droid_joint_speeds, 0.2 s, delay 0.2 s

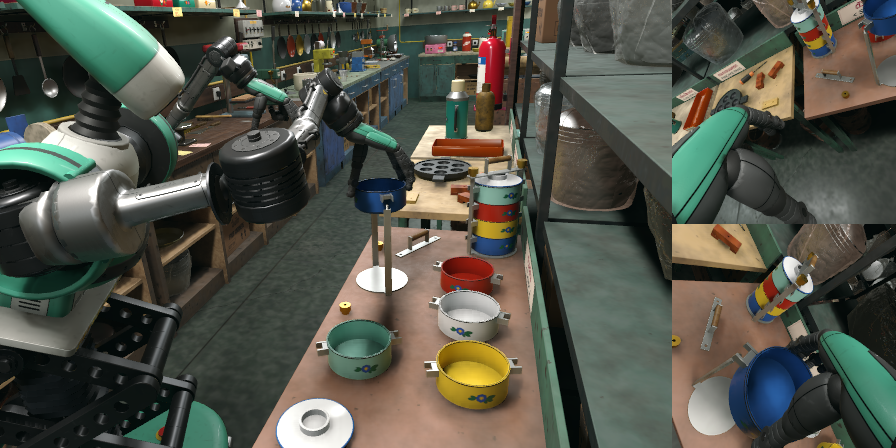R joints 121 8 -82 84 61 -89 62, 617 84 208, 2 -12 -99, 98 18 0, 96, tips 15 -12 123, 21 104 125, 4 102 126, -12 98 122, -28 96 106. L joints -4 76 70 133 89 -98 29, 425 362 275, 0 0 -100, -100 0 0, 96, tips 15 12 123, 23 -106 124, 6 -106 125, -10 -40 66, -22 -39 60. Torso joints 67. Base. Camera 433 -803 507, 10 92 -38, 99 -13 -6

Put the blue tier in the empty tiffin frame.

[-0.05, 0.04, -0.02, 0.09, -0.06, 0.05, 0.07, 0.11, 0.000, 0.000, 0.000, 0.000, 0.000, 0.000, 0.000, 0.000, 0.000, 0.000, 0.000, 0.000, 0.000, 0.000, 0.000, 0.00, 0.00, 0.00, 0.00, 0.00, 0.00, 0.00, 0.00, 0.000, 0.000, 0.000, 0.000, 0.000, 0.000, 0.000, 0.000, 0.000, 0.000, 0.000, 0.000, 0.000, 0.000, 0.000, 0.000, 0.000, 0.000, 0.00]
